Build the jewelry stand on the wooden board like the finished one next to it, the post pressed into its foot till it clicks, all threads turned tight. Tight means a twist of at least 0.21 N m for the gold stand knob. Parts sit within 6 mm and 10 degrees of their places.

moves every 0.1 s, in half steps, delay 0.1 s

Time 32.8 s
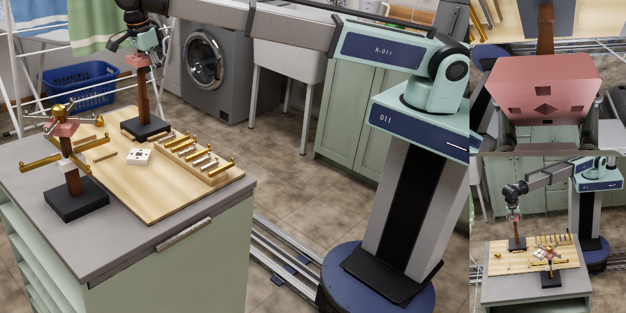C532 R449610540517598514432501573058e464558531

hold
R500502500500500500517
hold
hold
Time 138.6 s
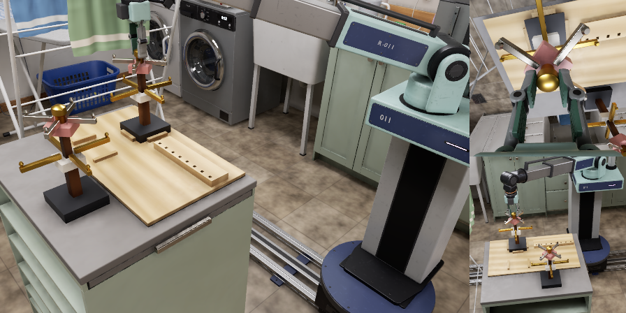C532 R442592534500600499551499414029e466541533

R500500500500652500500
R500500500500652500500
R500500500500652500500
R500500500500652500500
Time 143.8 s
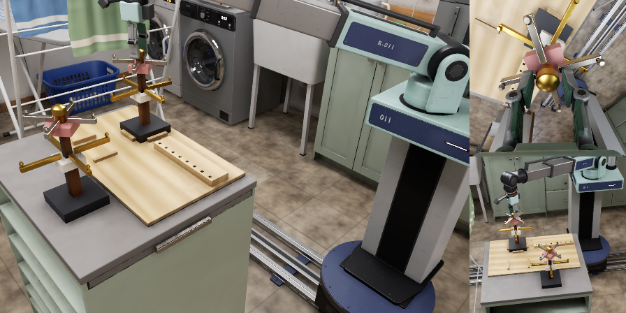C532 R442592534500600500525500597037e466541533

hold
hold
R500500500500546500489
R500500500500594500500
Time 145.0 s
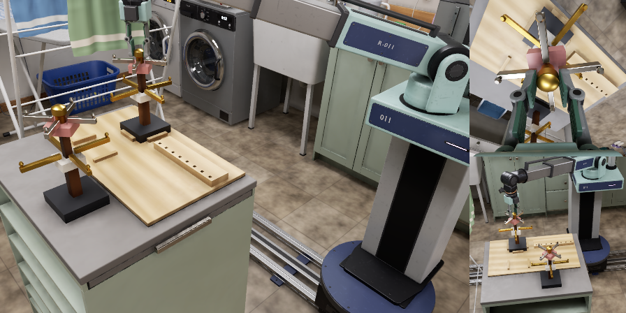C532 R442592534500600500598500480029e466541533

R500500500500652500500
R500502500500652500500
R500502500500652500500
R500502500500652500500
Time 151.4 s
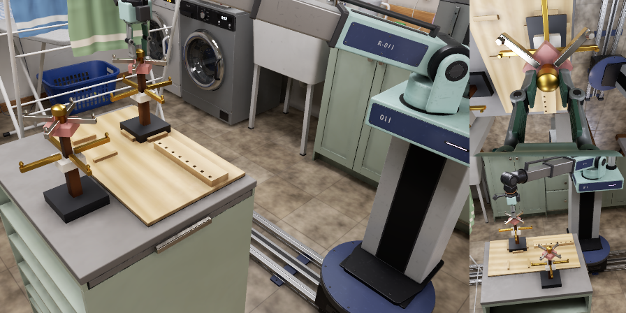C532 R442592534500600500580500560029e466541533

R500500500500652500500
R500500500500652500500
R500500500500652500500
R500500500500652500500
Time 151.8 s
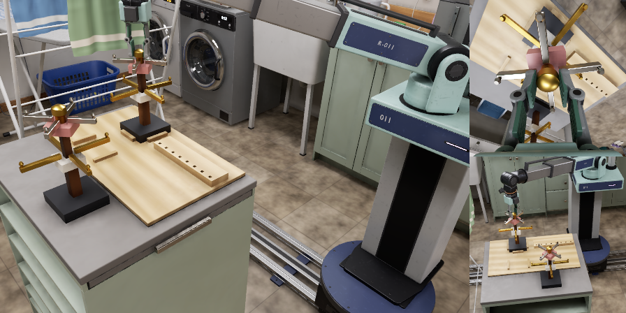C532 R442592533500600500598500480029e466541533

R500500500500652500500
R500500500500652500500
R500500500500652500500
R500500500500652500500
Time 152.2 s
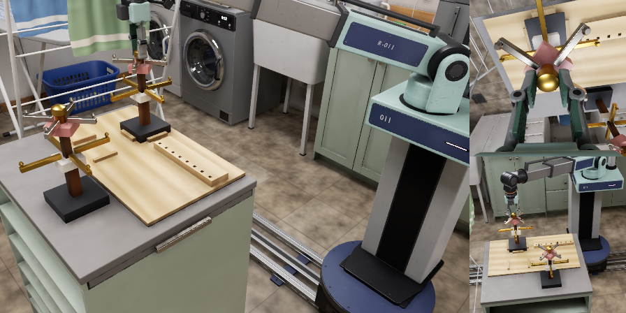C532 R442592533500600500551500414029e466541533

R500500500500652500500
R500500500500652500500
R500500500500652500500
R500500500500652500500
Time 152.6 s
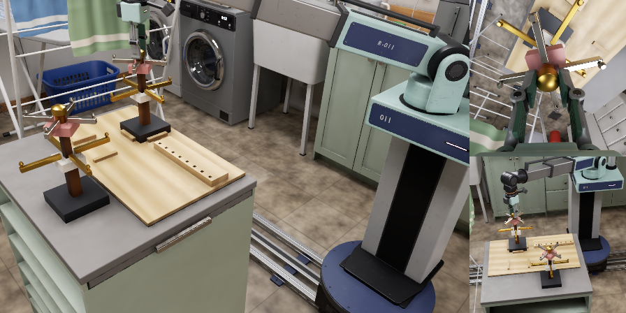C532 R442592534500600500470500405029e466541533

R500500500500652500500
R500500500500652500500
R500500500500652500500
R500500500500652500500
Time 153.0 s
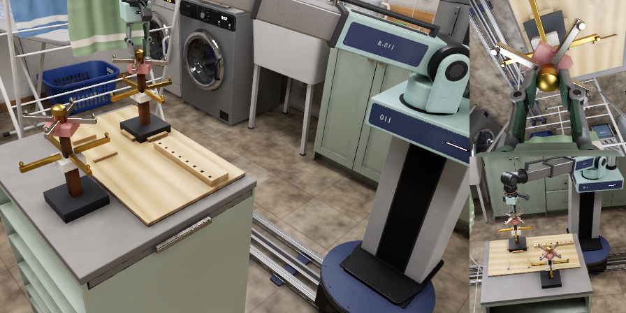C532 R442592534500600500409500459029e466541533

R500500500500652500500
R500500500500652500500
R500500500500652500500
R500500500500652500500
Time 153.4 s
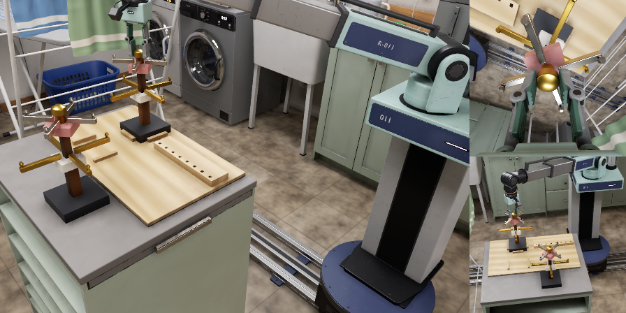C532 R442592534500600500409500540029e466541533

R500500500500652500500
R500500500500644500500
R500500500500606500500
hold
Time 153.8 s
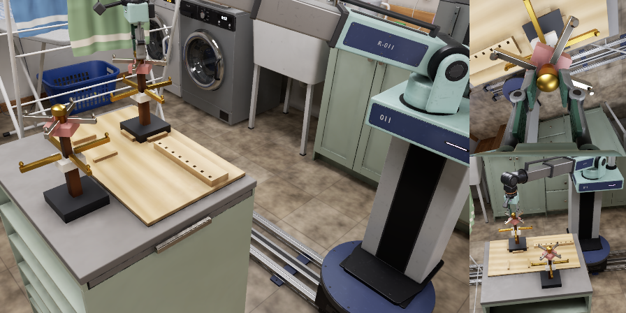C532 R442592534500600500467500594029e466541533

hold
hold
R500500500500502500500
hold
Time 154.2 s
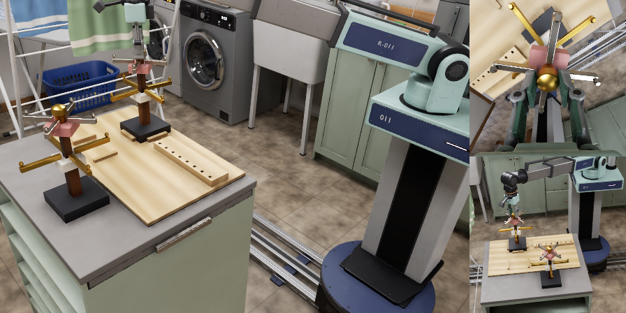C532 R442592534500600500483500599029e466541533

hold
R500500500500454500510
R500500500500408500508
R500500500500370500500
R500500500500356500500
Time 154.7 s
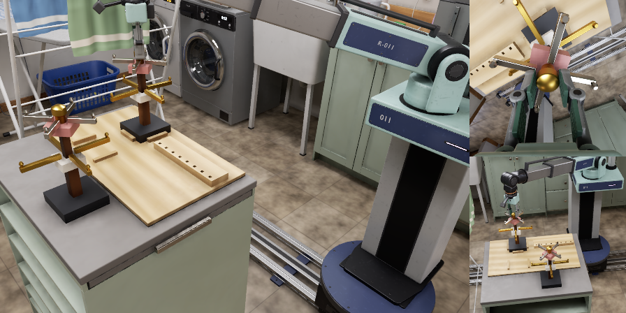C532 R442592534500600500465500594035e466541532

R500500500500352500500
R500500500500350500500
R500500500500350500500
R500500500500350500500
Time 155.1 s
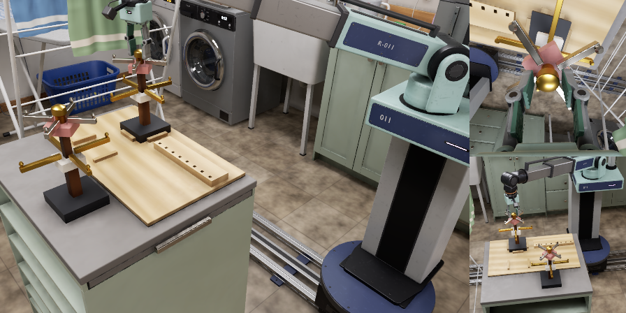C532 R442592534500600500408500540037e466541532

R500500500500350500500
R500500500500350500500
R500500500500350500500
R500500500500350500500
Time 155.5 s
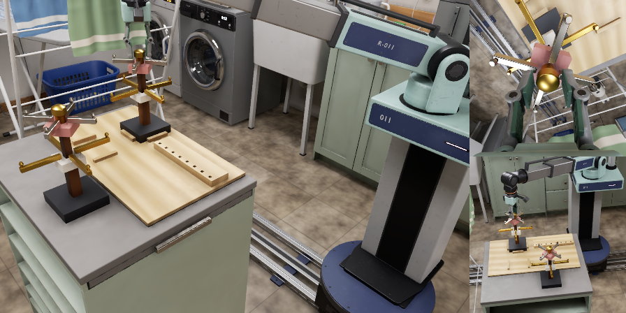C532 R442592534500600500409500460037e466541533

R500500500500350500500
R500500500500350500500
R500500500500350500500
R500500500500350500500
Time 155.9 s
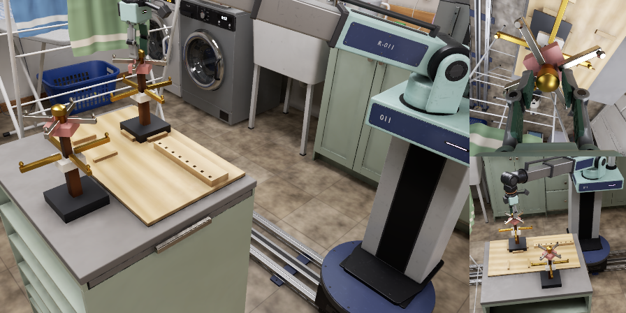C532 R442592534500600500468500405037e466541533

R500500500500350500500
R500500500500350500500
R500500500500350500500
R500500500500350500500
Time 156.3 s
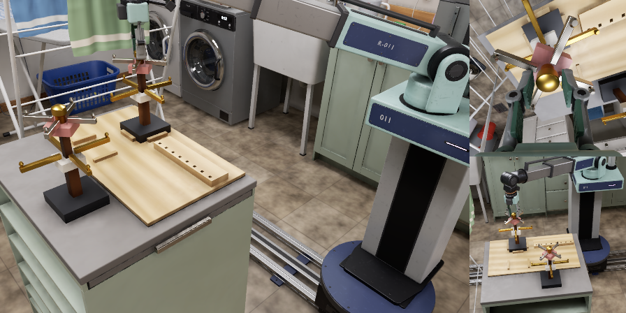C532 R442592534500600499548499413037e466541533

R500500500500348500500
R500500500500348500500
R500500500501350502500
R500500500501350502500
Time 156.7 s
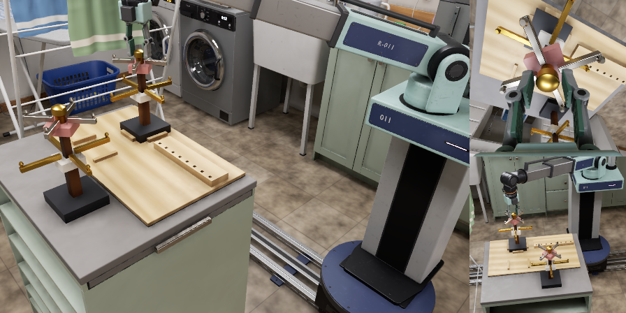C532 R442592534501600499597499477037e466541533

R500500500501350502500
R500500500500350500500
R500500500500350500500
R500500500500358500500
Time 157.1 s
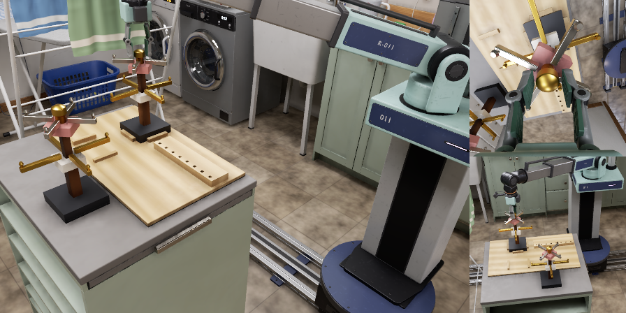C532 R442592534500600500582500557037e466541533

R500500500500396500500
R500500500500440500500
hold
hold
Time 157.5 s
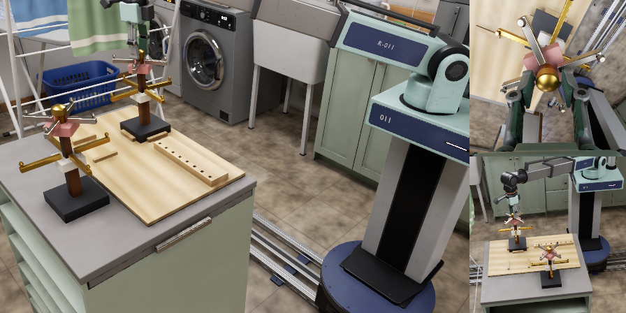C532 R442592534500600500533500595037e466541533

hold
hold
R500500500500546500489
R500500500500592500500
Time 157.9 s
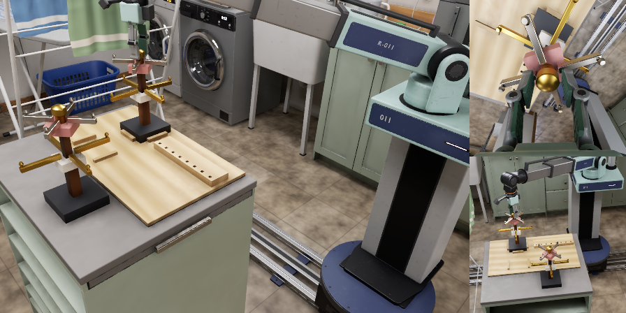C532 R442592534500600500529500596037e466541533

R500500500500630500500
R500500500500644500500
R500500500500648500500
R500500500500650500500
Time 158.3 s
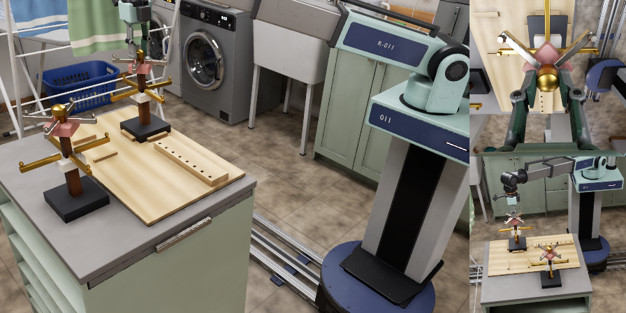C532 R442592534500600500577500564029e466541533

R500500500500650500500
R500500500500650500500
R500500500500650500500
R500500500500652500500
